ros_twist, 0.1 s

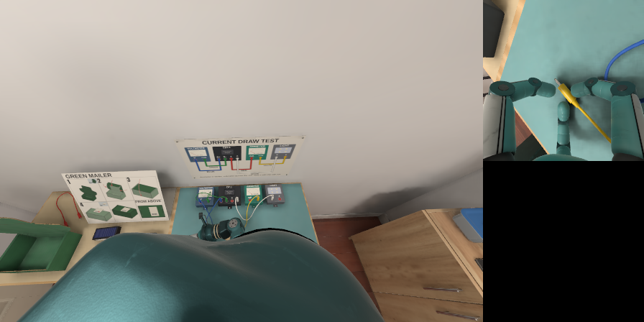R 111 291 9, -33 42 -85, 52 -67 -53, 25, tips 0 -21 136, 18 10 136, -18 10 136. Base. Head 31 54. Camera 92 38 887, 50 30 -81, 52 -85 0

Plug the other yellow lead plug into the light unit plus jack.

twist: {linear: {x: -0.001, y: 0.002, z: -0.032}, angular: {x: 0.00, y: 0.00, z: 0.00}}
gripper: {position: 0.025}
thumb: {thumb_x: 0.000, thumb_y: 0.000, thumb_z: 0.000}
index: {index_x: 0.000, index_y: 0.000, index_z: 0.000}
middle: {middle_x: 0.000, middle_y: 0.000, middle_z: 0.000}
cmd_vel: {linear: {x: 0.000, y: 0.000}, angular: {z: 0.00}}
head: {pan: 0.00, tilt: 0.00}
